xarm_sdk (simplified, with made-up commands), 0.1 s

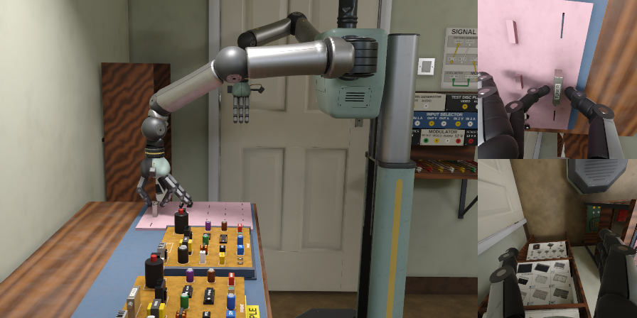R 390 -396 1023, 0 0 -100, 0 100 0, 126, tips 0 -75 145, 23 74 147, 0 74 147, -23 74 147. L 660 147 809, 0 0 -100, 100 1 0, 23, tips 0 21 145, 23 -100 131, 0 -20 147, -23 -101 131. Base. Camera 410 1599 1237, -1 -98 -19, -100 0 1
right.set_servo_cartesian([390.4, -395.7, 1022.7, 179.9, -0.1, 180.0])
right.set_gripper_position(850)
right.move_thumb(0.0, -75.3, 145.1)
right.move_index(23.0, 73.6, 146.7)
right.move_middle(0.0, 73.6, 146.7)
right.move_ring(-23.0, 73.6, 146.7)
left.set_servo_cartesian([659.9, 146.5, 809.5, -179.9, 0.2, 90.3])
left.set_gripper_position(157)
left.move_thumb(0.0, 21.2, 145.1)
left.move_index(23.0, -100.2, 131.4)
left.move_middle(0.0, -19.7, 146.8)
left.move_ring(-23.0, -100.7, 130.9)
base.move(0.0, 0.0, 0.0)

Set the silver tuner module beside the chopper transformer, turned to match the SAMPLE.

right.set_servo_cartesian([390.6, -395.7, 1022.5, 179.9, -0.1, 180.0])
left.set_servo_cartesian([660.2, 146.1, 804.5, -180.0, 0.2, 90.3])
left.set_gripper_position(155)
left.move_thumb(0.0, 21.3, 144.6)
left.move_index(23.0, -102.5, 129.2)
left.move_middle(0.0, -19.1, 146.7)
left.move_ring(-23.0, -103.0, 128.7)
